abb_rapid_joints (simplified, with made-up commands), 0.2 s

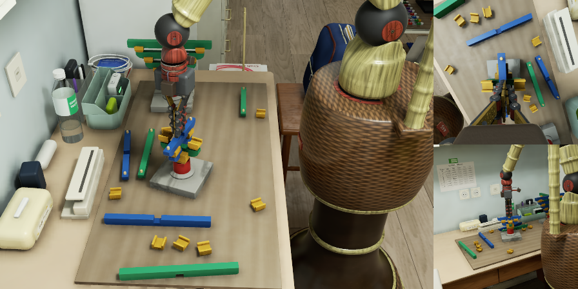R joints -10 14 36 94 0 36 -57, 559 91 191, 0 0 -100, 92 -40 0, 0. Torso joints 265. Camera 493 1158 955, -3 -79 -61, -100 4 0
MoveAbsJ [-9.6,13.7,35.8,93.7,0.1,36.3,-56.8], v10, fine, tool0;
g_MoveTo 0.0;
Set_torso [265.1];

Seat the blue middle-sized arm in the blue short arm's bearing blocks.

MoveAbsJ [-9.6,14.5,36.4,93.5,0.0,35.3,-56.7], v40, fine, tool0;
